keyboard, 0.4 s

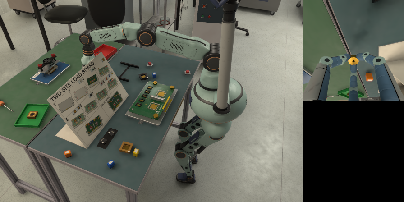R -378 932 1220, -9 99 -11, 35 -7 -93, 19, tips 0 -18 145, 15 8 146, -16 9 146. Base. Camera 987, 0 68 73, 100 -1 0

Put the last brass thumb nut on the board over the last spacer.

> d71 r19 w55 i1 q8 x15
